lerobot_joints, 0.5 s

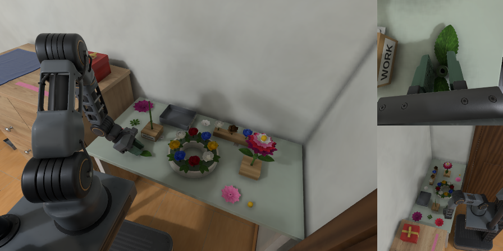R joints -22 46 128 -72 46 -8, 382 -9 25, 12 -69 -71, -98 -17 0, 24. Torso joints 511. Camera -111 -340 720, 71 16 -69, 26 -96 5
{"j1.pos": -22.2, "j2.pos": 45.6, "j3.pos": 128.0, "j4.pos": -72.0, "j5.pos": 46.5, "j6.pos": -8.3, "grip.pos": 25, "t1.pos": 511.5}

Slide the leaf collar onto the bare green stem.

{"j1.pos": -22.3, "j2.pos": 45.5, "j3.pos": 128.3, "j4.pos": -72.4, "j5.pos": 46.7, "j6.pos": -7.7, "grip.pos": 13, "t1.pos": 511.4}
